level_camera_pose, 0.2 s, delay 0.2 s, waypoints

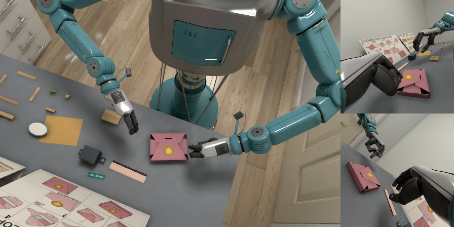R -94 807 295, 19 84 -50, 44 -53 -72, 21, tips 15 29 124, 23 65 126, 6 64 125. L 115 828 233, -58 78 23, 74 40 54, 0, tips 21 -44 80, 17 -48 124, 6 -43 75. Base. Camera 1733, 5 92 40, 100 -5 0
R476702324519584450544447428021t500500500i500500500m500500500 L529707308442578523574540554000t500500500i500500500m500500500 B500500500

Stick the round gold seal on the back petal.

R476702324519584450545447428021 L539703309442581508568543558000t501500500i499499500m500499501
